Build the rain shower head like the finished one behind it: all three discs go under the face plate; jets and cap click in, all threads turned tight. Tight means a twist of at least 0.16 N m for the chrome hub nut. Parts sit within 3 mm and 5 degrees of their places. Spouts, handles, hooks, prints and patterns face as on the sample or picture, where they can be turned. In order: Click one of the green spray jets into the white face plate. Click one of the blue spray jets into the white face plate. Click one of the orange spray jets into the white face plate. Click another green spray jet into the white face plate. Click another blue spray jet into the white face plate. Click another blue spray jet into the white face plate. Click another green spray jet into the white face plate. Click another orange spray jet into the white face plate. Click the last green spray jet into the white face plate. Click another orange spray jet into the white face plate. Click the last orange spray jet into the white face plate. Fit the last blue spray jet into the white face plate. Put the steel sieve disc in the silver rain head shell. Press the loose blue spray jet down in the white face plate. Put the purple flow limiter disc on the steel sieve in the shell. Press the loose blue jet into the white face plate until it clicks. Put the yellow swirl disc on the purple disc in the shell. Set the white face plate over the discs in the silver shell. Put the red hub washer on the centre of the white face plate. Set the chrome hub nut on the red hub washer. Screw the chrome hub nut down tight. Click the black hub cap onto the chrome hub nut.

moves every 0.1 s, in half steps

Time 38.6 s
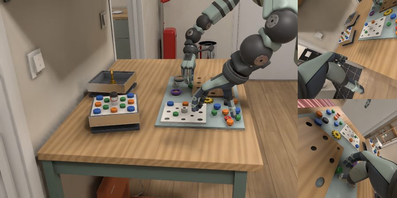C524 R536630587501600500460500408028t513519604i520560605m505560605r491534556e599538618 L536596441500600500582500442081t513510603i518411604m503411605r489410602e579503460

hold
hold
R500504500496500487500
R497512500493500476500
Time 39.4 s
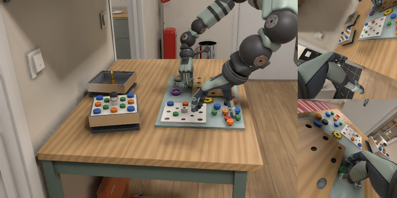C524 R535633586513599496461502408027t513519604i520559605m505559605r491534556e594542615 L536597441500600500582500442081t513510603i518411604m503411605r489410602e579503460

Rt500504500i500495500m500495500
Rt500504500i500496500m500496500
Rt500504500m500497500
R501498499t500501500m500499500
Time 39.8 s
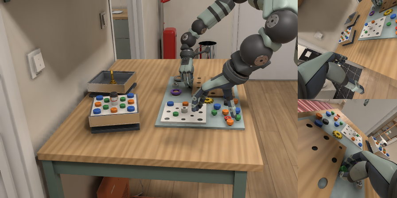C524 R536634587512599497461502408017t513524605i520553605m505554605r491534556e594543616 L536596441500600500582500442081t513510603i518411604m503411605r489410602e579503460

R503490497501502501500t500505498i499497499m500498499r500500499
R500482492501504501500t501510497i499495498m500495498r500500497
R496478476501504504500t501512496i499495498
R489480458501504504500i499494499m499494498
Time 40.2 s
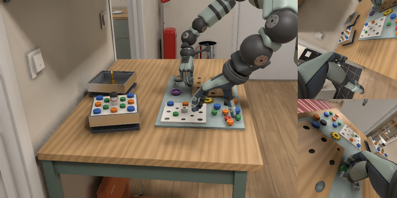C524 R535631584511599497459502409015t513525604i520552605m506553605r491534553e595540615 L536596441500600500582500442081t513510603i518411604m503411605r489410602e579503460

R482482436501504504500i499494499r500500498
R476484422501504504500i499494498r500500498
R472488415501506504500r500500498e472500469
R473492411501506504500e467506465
